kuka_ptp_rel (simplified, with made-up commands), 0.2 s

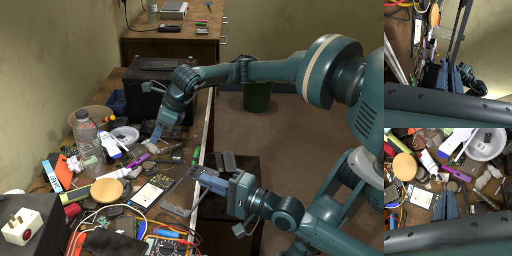R joints -22 66 32 119 -127 88 54, 386 -514 119, 39 -26 -88, -66 -75 -7, 2. L joints 31 -4 -67 88 -156 13 -86, 390 -285 123, 34 -94 0, 1 1 100, 4. Torso joints 308. Camera 792 183 704, -51 -65 -57, -78 63 -2

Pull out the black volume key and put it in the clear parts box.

R: PTP_REL {A1 0.64, A2 2.22, A3 -2.64, A4 -5.03, A5 -0.93, A6 1.44, A7 6.89}
R: GRIP(0.0)
L: PTP_REL {A1 0.03, A2 -0.04, A3 0.10, A4 0.19, A5 -0.02, A6 0.25, A7 0.03}
L: GRIP(0.3)
SET_torso({t1 -1.4})
